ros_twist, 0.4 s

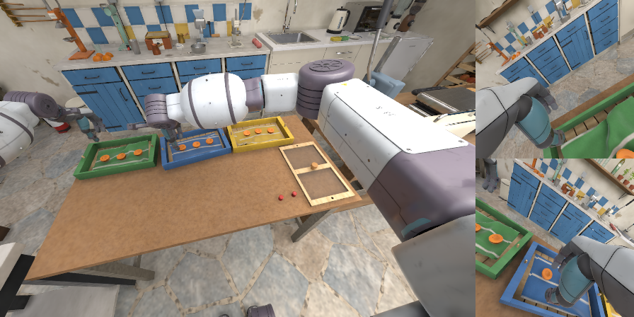R 766 145 107, 0 0 -100, 100 1 0, 48, tips 21 24 153, 30 92 155, 6 92 154. L 915 520 94, -1 -1 -100, -100 -2 1, 50, tips 21 -23 153, 30 -93 154, 6 -94 155. Base. Head -12 50. Camera 207 -16 600, 63 -13 -77, -21 -98 0

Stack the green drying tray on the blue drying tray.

right_twist: {linear: {x: -0.035, y: 0.212, z: -0.007}, angular: {x: 0.01, y: -0.01, z: 0.01}}
right_gripper: {position: 0.048}
right_thumb: {thumb_x: 0.000, thumb_y: 0.000, thumb_z: 0.000}
right_index: {index_x: 0.000, index_y: 0.000, index_z: 0.000}
right_middle: {middle_x: 0.000, middle_y: 0.000, middle_z: 0.000}
left_twist: {linear: {x: 0.000, y: 0.000, z: 0.000}, angular: {x: 0.00, y: 0.00, z: 0.00}}
left_gripper: {position: 0.050}
left_thumb: {thumb_x: 0.000, thumb_y: 0.000, thumb_z: 0.000}
left_index: {index_x: 0.000, index_y: 0.000, index_z: 0.000}
left_middle: {middle_x: 0.000, middle_y: 0.000, middle_z: 0.000}
cmd_vel: {linear: {x: 0.000, y: 0.000}, angular: {z: 0.000}}
head: {pan: 0.00, tilt: 0.00}
